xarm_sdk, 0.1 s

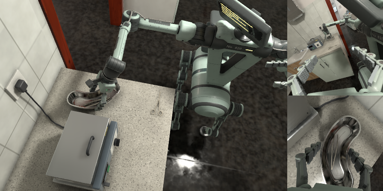R 505 -643 38, 22 -39 -90, -86 -51 0, 93. L 322 81 219, 6 -97 -22, -97 -1 -23, 116. Camera 942 -394 918, -50 -3 -87, -18 98 7
right.set_servo_cartesian([505.4, -642.7, 38.0, 179.8, -26.4, -59.5])
right.set_gripper_position(680)
left.set_servo_cartesian([322.2, 80.9, 218.6, -133.8, -71.6, -134.0])
left.set_gripper_position(850)

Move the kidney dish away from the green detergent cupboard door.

right.set_servo_cartesian([505.4, -642.7, 38.4, 179.7, -26.5, -59.4])
right.set_gripper_position(781)
left.set_servo_cartesian([322.2, 81.0, 218.7, -133.7, -71.6, -134.0])
